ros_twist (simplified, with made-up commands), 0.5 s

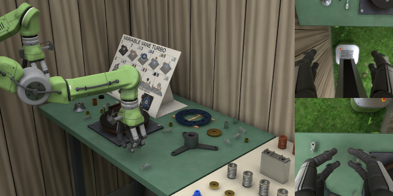R 541 -314 51, 1 0 -100, -5 100 0, 25, tips 18 -23 147, 18 18 147, -18 18 147, -18 -18 147. L 382 72 223, 0 0 -100, 0 -100 0, 126, tips 18 74 147, 18 -74 147, -18 -74 147, -18 74 147. Base. Camera -186 -1349 773, 56 73 -40, 78 -62 -3

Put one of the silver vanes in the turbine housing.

right_twist: {linear: {x: -0.005, y: -0.021, z: 0.004}, angular: {x: 0.00, y: 0.00, z: -0.07}}
right_gripper: {position: 0.003}
right_thumb: {thumb_x: 0.000, thumb_y: 0.017, thumb_z: -0.004}
right_index: {index_x: 0.000, index_y: -0.023, index_z: -0.008}
right_middle: {middle_x: 0.000, middle_y: -0.023, middle_z: -0.008}
right_ring: {ring_x: 0.000, ring_y: 0.023, ring_z: -0.008}
left_twist: {linear: {x: 0.001, y: 0.000, z: 0.000}, angular: {x: 0.00, y: 0.00, z: 0.00}}
left_gripper: {position: 0.126}
left_thumb: {thumb_x: 0.000, thumb_y: 0.000, thumb_z: 0.000}
left_index: {index_x: 0.000, index_y: 0.000, index_z: 0.000}
left_middle: {middle_x: 0.000, middle_y: 0.000, middle_z: 0.000}
left_ring: {ring_x: 0.000, ring_y: 0.000, ring_z: 0.000}
cmd_vel: {linear: {x: 0.000, y: 0.000}, angular: {z: 0.000}}
